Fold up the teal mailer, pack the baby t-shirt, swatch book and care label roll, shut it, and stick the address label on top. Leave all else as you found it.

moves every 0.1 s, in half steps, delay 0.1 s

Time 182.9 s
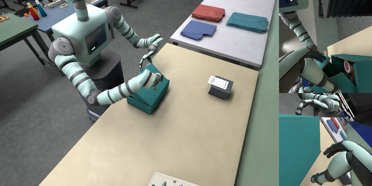C552 R521659385518598507547485587058t513504605i518574605m504575606e440647358 L509667428514567427591521536080t513507604i518415604m503414606e491675519

R568564519501514521500
R546546515500510513500 Li500500501
R517520510
R500504504 Lm500502500
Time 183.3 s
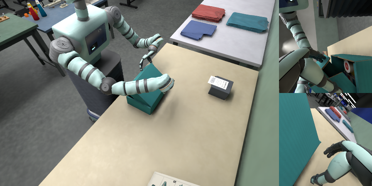C552 R539674389499600509559493580062t513502605i518577605m504577605e455639371 L509667428513567427591521536080t513507604i518414605m503414605e491675519

hold
hold
Li500501500
hold
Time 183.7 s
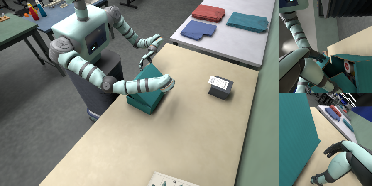C552 R539675389500600508560493580062t513502605i518577605m504577605e455639371 L509667428514567427591521536080t513507604i518414605m503414605e491675519

R496498500 L498498499
hold
R496498500 L498498499
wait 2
R490524506 L506480501520524463500
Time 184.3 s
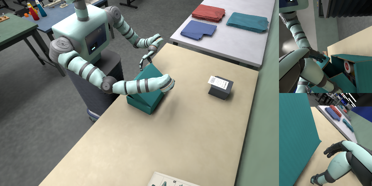C552 R539675389500600508559493580062t513502605i518577605m504577605e455640371 L509667428513567427591521536080t513507604i518414605m503415605e491675519

R483548512500498500500 L515464501539546426500i501501500
R482540509 L514464502541548422500e605396470
R482520509 L505470503532538436500t500497500i500505500m500503500
R486508507 L486480487516514461500t500495500i500507500m500505500
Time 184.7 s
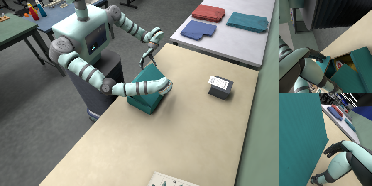C552 R537683391500600508559493581062t513502605i518577605m504577605e453645372 L512662429525573437596475510079t513507604i518414605m503415605e509659516

L472490471501490489500t500495500m500505500
L469498468492476512500t500496500i500506501m500505500
L475502473489474524500t500494501i500506501m500501500
L484504482491486520500t501480501i499514501m500505500
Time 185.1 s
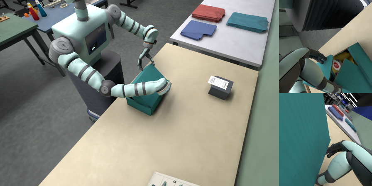C552 R535684392500600508559493581062t512502604i518577605m504577605e451646371 L508659424536572441592462510070t513503604i518420605m503420605e512656510

L491504487495496511500t502466499i499521500m500509500
Rt501500500 L496506489496492500500t502467498i499519499
L499510488495482491500t501478496i500515498m500509499e477526492
L498510490495474482500t501484495i500517496m500514498e474530490
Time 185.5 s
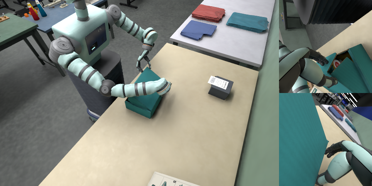C552 R535684392500600508559493581062t512502604i518577605m504577605e451646371 L506661421535573441594471520038t513482605i517434606m503428605e509660508

L495512491494472475500t501492497i500512498m500512499
R497496501t503500500 L494520493494476475500t502498499i500504500m500509500
L494526499496482480500t502499500
Rt506500500 L491538505496488480500t502499500
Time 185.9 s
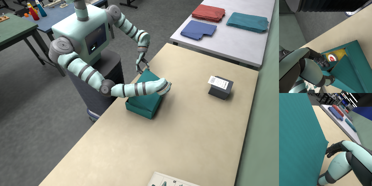C552 R535684392500600508558493581062t509502604i518577605m504577605e452646371 L505664419556563446583458538028t511480604i518445604m504433605e503666507

L488544507495496482500t502499500i500498500
Rt507500501 L489530515501518503500t503503500i500494500m499501500e484512525
Rt508500501 L491512518509538522500t503511501i500485501m499493501e522482524
L493516514510532516500t503515500i500480500m499487500e519484516
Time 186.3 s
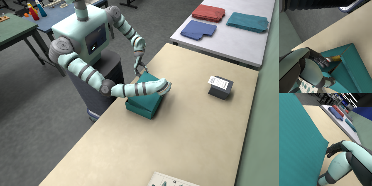C552 R535684392500600509558493581062t510502604i518577605m504577605e452646372 L503671421560558444580453537034t509484604i518442605m504434605e496672512

Rt506501500 L493530510508514497500t503515500i500484500m500487500e496504509
Rt503501500 L490540506505500485500t502512499m500492499e474520508
Rt501501500 L492542503502494481500t501505500m500497500e462528506
L493538501500492480500t501500500e460528505
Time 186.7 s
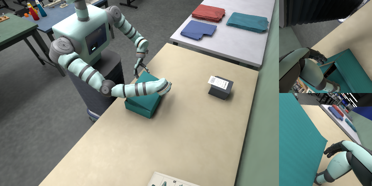C552 R535684392500600508559493581062t517502605i518577605m504577605e451646371 L501678423551562440585452522066t512501604i518422606m503421605e496672515

Rt499500500 L496532500499492484500t500498500e465524504
Rt498500500 L498522499499494488500m500501500e474516503
L500514500502496492500
Rt497499500 L500508500
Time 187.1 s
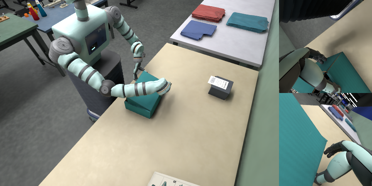C552 R535684392500600508559493581061t516503605i518577605m504577605e451646371 L501685423561555443577442527069t512502604i518421606m503420606e489677516

L500504500500498500500t502497501
Lt503495501
Lm500502500
Lm500501500
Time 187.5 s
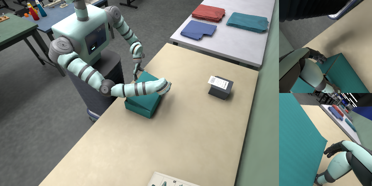C552 R535684392500600508559493581062t513502605i518577605m504577605e451646372 L501686423563554444576441527071t510505604i518421606m503420605e488678516

Lt503490502i500503500m500502500
R498496499 Lt503489502i500504501
R499496497
Li500502500m500503500
Lt503491501
hold
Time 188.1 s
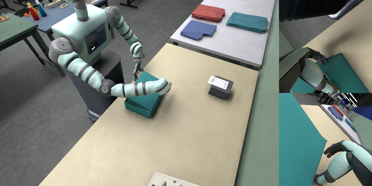C552 R535684392500600508559493581062t513502605i518577605m504577605e452646371 L501686423563554444576441527069t510504604i518424606m503420605e488678516

Lt504491501
L499480502500502509500
L498446508500502520500
L500422504498504528500t502492501i500502500m500503500
L506412496499504530500t500504500i500496500m500499500e566450473
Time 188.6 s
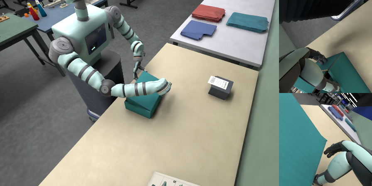C552 R535684391500600508559493581062t513502605i518577605m504577605e452646371 L501681424559558444580446527060t513497605i518425606m503422605e492675516

L503422484499504530500m500498500e556452465
L495450478499504526500e535468468
L495478487500502513500e513488482
L497492496
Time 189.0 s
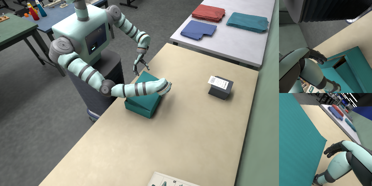C552 R535684391500600508559493581062t513502605i518577605m504577605e451646371 L501667421543569442590465525065t513500605i518422606m503421605e503666510

hold
hold
L494490495499502506500
L489486486499502511500
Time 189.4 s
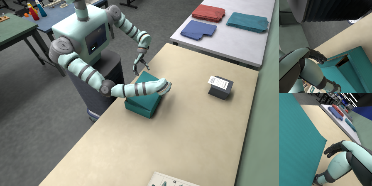C552 R535684392500600508559493581062t513502605i518577605m504577605e451646371 L500666421542570442591466524066t513500605i518421606m503421605e504665509

L481496475500500504500
L473512468500500496500
L476528480498498486500
L479540497499496479500e460536501
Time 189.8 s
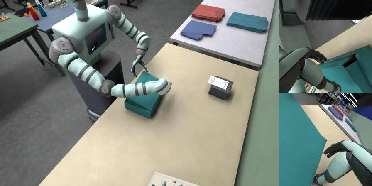C552 R535684392500600508559493581062t513502605i518577605m504577605e451646371 L497666415539571442592469524066t513500605i518421606m503421605e503665504

L484542506501494478500e460536505
L489540506503492479500
L492540503502492481500
L496538500502490481500t503498500
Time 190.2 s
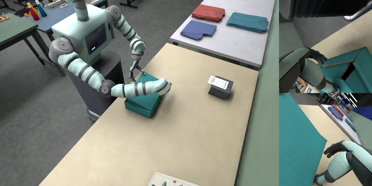C552 R535684392500600508559493581062t513502605i518577605m504577605e451646371 L494675415552564444585455527068t510502604i518421606m503421605e495673505

L496534500501492483500
L497528501500494487500
L497522501500494491500t504498500
L498520499500494491500t506496501e480512504
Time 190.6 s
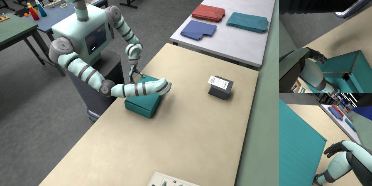C552 R535684391500600508559493581062t513502605i518577605m504577605e452646371 L494683415564557448576444532069t509503604i518421606m503421605e490677506

L500514500t509494501e486508502
Lt511491502
Lt513490502
Lt515488502
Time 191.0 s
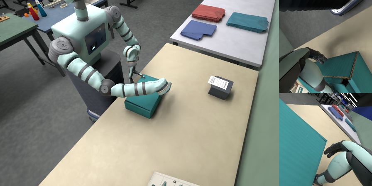C552 R535684392500600508559493581062t513502605i518577605m504577605e452646372 L494685415568553449572440534072t505506603i518421606m503421605e487678507

R500494500t500498500i500502500m500503500 L500502500t516487502
R506478496 L499480502t517486502
R510458494m500502500 L501458507499500511500t518485501
R502436490 L513458528494498532500t513487500
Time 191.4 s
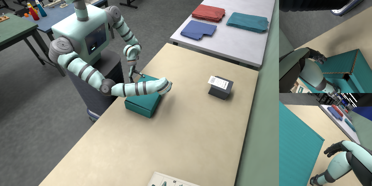C552 R536682391500600508559493581066t513500605i518578605m503579605e452645371 L494683415568553449572440533069t511503604i518421606m503421605e488678506

R488428483499498497500 L526468548488494554500e513492552
R466450473498488490500 L532488555484492567500t502498500e497500567
R445482463498478481500 L530510549482492571500t501501501e483508565
R423498453498470477500 L520530527486494562500t494506501e471516539
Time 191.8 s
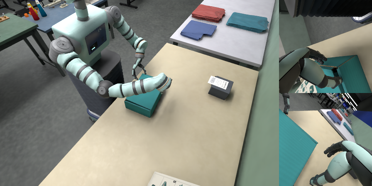C552 R532670386505600507553491584067t513500605i518579605m503579605e450642366 L499679425543573446589478541057t523491604i518421606m503421605e490676515

R406498447498466472500 L511540505489496548500t491508500
R395496451496466471500 L502536496494496526500t491507500
R389496459495468473500 L497524496498498508500
R387496467496470476500 L496510498
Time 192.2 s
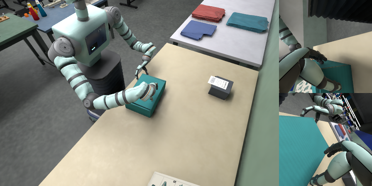C552 R512669375524597507529486595067t513500605i518579605m503579605e432652355 L500687426522579442590508544065t514499605i518421606m503421605e484679520

R389498472498470477500 L499502502
R389500477498472477500
R388504480497476479500e398526492
R386510488495476478500e395528506
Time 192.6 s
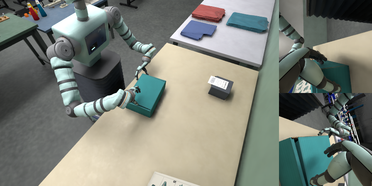C552 R488669369541591510506486599067t513500605i518579605m503579605e409658348 L500688426521579442590508544067t513501605i518421606m503421605e483680520

R392520495496476476500e395530517
R416546509496480476500e412544541
R449570518495486478500e440558562
R492574521497494483500
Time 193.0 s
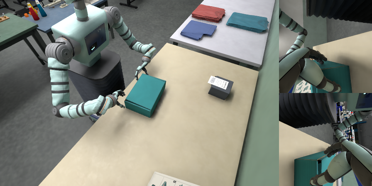C552 R468677370555582514489491599067t513500605i518579605m503579605e386667353 L500688426522579442590508544067t513501605i518421606m503421605e483680520

R526564521498498490500
R524536514499500497500
R508510506
hold
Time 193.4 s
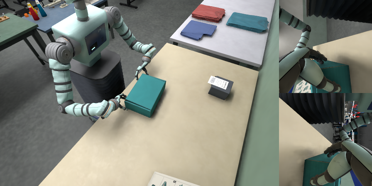C552 R472688373560579514486492599067t513500605i518579605m503579605e386676364 L501688426522579442590508544067t513501605i518421606m503420605e483680520

hold
R497496501
hold
R502496510 L494496499
R510496527500498500500 L486496496500496500500
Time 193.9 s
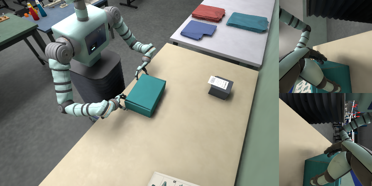C552 R471688373560579514487492599067t513500605i518579605m503579605e385676364 L500688426522579442590508544067t513501605i518421606m503421605e483680520

R512498532500496500500 L483498494
R509498524 L488498492
R503496512 L493496492
Lt500499500
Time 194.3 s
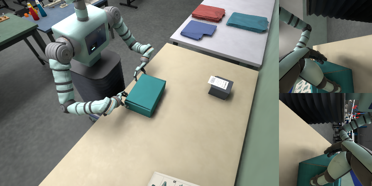C552 R474688378560579515485492599068t513498604i518579605m503579605e388677365 L498688425523579443589508546068t513502605i518421606m503421605e482681519

R501494503 L499494497t499497500
R504486502501500503500t498504500 L503486499501500503500t498496500
R507474499502500505500 L506474496504500506500t497495500
R511462494505500509500t497505500e526480473 L511462494505500509500t497495500
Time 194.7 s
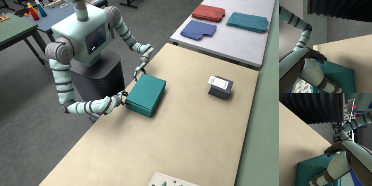C552 R474687378560579515485492599070t514497604i518579605m503579605e388676364 L498687424523579443589508546070t514504604i518421606m503421605e483680518

R519454493506500511500 L517454492506502511500t497494500
R524448491507500512500t497505501 L521448488505502513500
R528446487509500513500t497505501 L527446484506500516500t497494500e551464471
R534446485508498515500t496506501 L533444482508500517500e554460466
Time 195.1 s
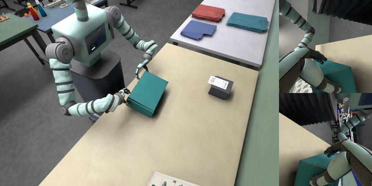C552 R477679377553583518486488598068t514498604i518579605m503579605e395670356 L501679423516583446588512546068t514502604i518421606m503421605e493674515

R538448485508498515500t496507501 L535448481508500515500t496495501
R539452483508500515500t496508501 L538452480507500514500
R539458483507500514500t496509501 L538458480505502513500t495494501
R535464486506500511500 L535464481505502513500
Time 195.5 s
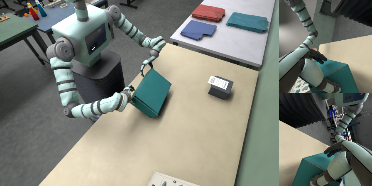C552 R486668372542587524488479597069t513497604i518579605m503579605e406659348 L509668418505588452585521548069t514502604i518421606m503421605e505665509

R533472487506500510500t497508500 L532470484504500511500
R529478489506500507500t497509500 L527476486503500508500t496491501
R520484494502500505500 L518482491502500505500t496491500
R509490500 L506490496
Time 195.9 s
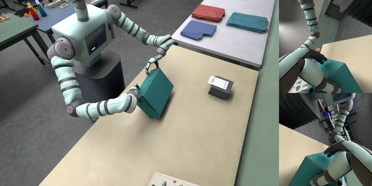C552 R493662368535590528491474596068t513498604i518579605m503579605e415651345 L517662415497590456583526548069t513503604i518421606m503421605e511657503

Lt496490500
Rt496509501
hold
R499498506503498499500
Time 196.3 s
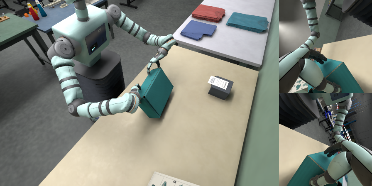C552 R494661368534590528491474596068t513499604i518579605m503579605e417650344 L518661414497590456583527549068t513502604i518421606m503421605e511656502

R494500508501498498500 L493500501t496490501
R486506511498500495500t496510501 L484504506497502496500
R476512518497500492500 L473512511495502491500
R466520521496498489500 L463520518494502489500
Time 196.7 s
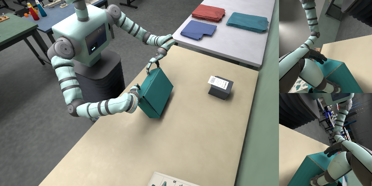C552 R493662368535590527491474596068t513499604i518579605m503579605e415651345 L517662415498590456583526549068t513502604i518421606m503421605e511657503

R460530523495498487500t496510500e459546521 L458528520493502488500t496489501e465542523
R459536525494498484500t496510500e456550528 L456534519491502487500e457546522
R461538526494498484500e455548530 L458538518491502487500e456544523
R464542525493498486500e456546532 L460540519493500486500e452542522
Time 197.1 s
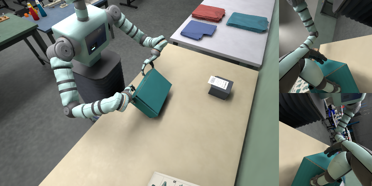C552 R485668372544587523489480597067t513499604i518579605m503579605e405660348 L509668419506587451586520547067t513501605i518421606m503421605e504665509

R467544522493498486500t496511501e459544536 L464542516493502486500
R471544519493498486500e462540539 L467544513493502488500
R474542517494498489500e468536540 L471540511493502488500
R480538515494498489500 L478536509494502489500t497489500
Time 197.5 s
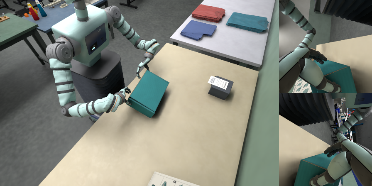C552 R478678376553583518487487598068t513499604i518579605m503579605e395670356 L502678422515583447587514547067t513501605i518421606m503421605e493675515

R485532513496498489500t497512500 L481532507495502491500
R490528513497498492500 L485528504494502493500
R493520510498498495500 L488520503496502494500
R497512507497498496500 L493512501497502496500t496488500
